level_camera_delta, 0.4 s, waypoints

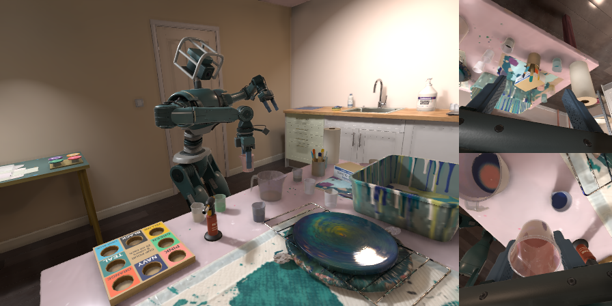R 53 311 953, 0 100 1, 18 1 -98, 55. L 265 150 1512, 40 86 -31, 61 0 79, 87. Base. Camera 539, -2 26 96, 100 7 0

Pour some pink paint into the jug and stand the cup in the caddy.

R427500415500534501493 L500500500 B500500500
